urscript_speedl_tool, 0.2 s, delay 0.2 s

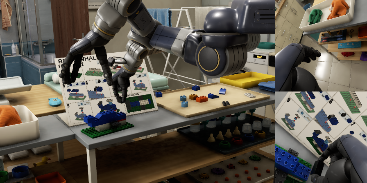R -80 370 1338, 1 100 0, -57 0 82, 16, tips 15 25 124, 15 66 126, 7 45 62, -10 42 56, -22 41 51. L -131 195 890, 0 100 0, 92 0 -39, 96, tips 15 12 123, 21 -106 124, 4 -106 125, -13 -107 122, -28 -104 102. Base. Camera 487, -1 25 97, 100 3 0

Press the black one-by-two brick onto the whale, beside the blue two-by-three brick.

speedl(in_tool([0.012, 0.002, 0.012, 0.00, 0.00, 0.00]), a=5) # right
rq_move(252) # right
set_thumb([0.000, 0.000, 0.000]) # right
set_index([0.000, 0.000, 0.000]) # right
set_middle([0.000, 0.000, 0.000]) # right
set_ring([0.000, 0.000, 0.000]) # right
set_little([0.000, 0.000, 0.000]) # right
speedl(in_tool([0.000, 0.000, 0.000, 0.00, 0.00, 0.00]), a=5) # left
rq_move(0) # left
set_thumb([0.000, 0.000, 0.000]) # left
set_index([0.000, 0.000, 0.000]) # left
set_middle([0.000, 0.000, 0.000]) # left
set_ring([0.000, 0.000, 0.000]) # left
set_little([0.000, 0.000, 0.000]) # left
set_base([0.000, 0.000, 0.00])
